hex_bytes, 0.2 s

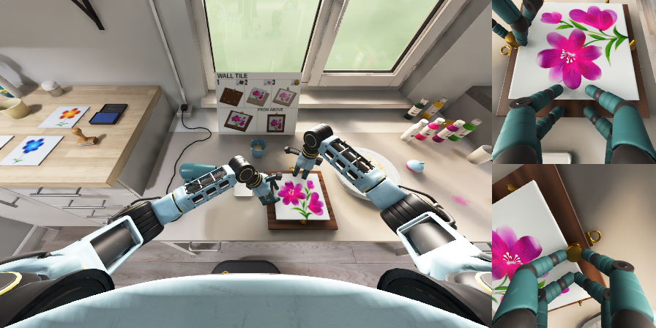R 233 604 376, 0 100 0, 41 0 91, 17, tips 17 -17 130, 19 17 131, -19 5 126, -19 -5 126. L 108 613 280, 56 83 0, 0 0 -100, 30, tips 19 23 131, 19 -23 131, -19 -23 131, -19 23 131. Base. Head 0 55. Camera 653, 0 82 57, 100 0 0

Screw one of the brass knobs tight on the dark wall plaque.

800800800802800811FAD800800800800800800800800800800800800800800800800800800BBB800800800800800800800800800800800800800800800800800
